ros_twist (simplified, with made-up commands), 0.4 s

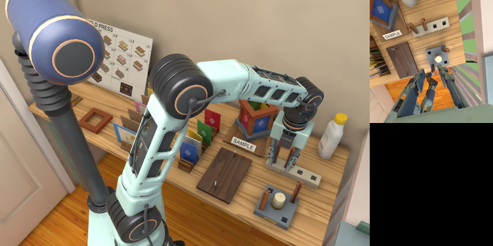R 477 133 1070, 0 0 -100, 75 -67 0, 41. Base. Camera 117 -354 1846, 9 67 -73, 98 -17 -3

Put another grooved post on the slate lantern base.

twist: {linear: {x: 0.175, y: 0.169, z: 0.015}, angular: {x: 0.00, y: -0.01, z: 0.02}}
gripper: {position: 0.041}
cmd_vel: {linear: {x: 0.000, y: 0.000}, angular: {z: 0.000}}
